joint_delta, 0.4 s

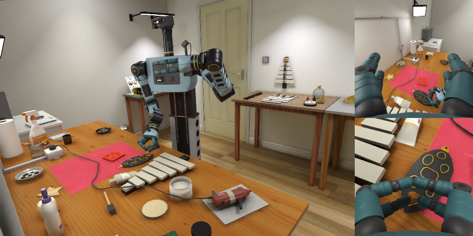R joints -11 -7 -39 97 -42 -53 131, 448 22 47, 74 7 -67, 9 -100 0, 0, tips 19 -8 108, 19 7 108, -19 13 110, -19 -13 110. L joints 49 41 -5 80 -57 89 -143, 529 228 512, 13 -99 -7, -99 -12 -2, 112, tips 19 66 131, 19 -66 131, -19 -66 131, -19 66 131. Torso joints 786. Base. Camera 1343 714 568, -84 -45 -29, -45 89 -7

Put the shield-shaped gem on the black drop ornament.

R503505500499507501502500t500501500i500499499m500496498r500504498 B500500500
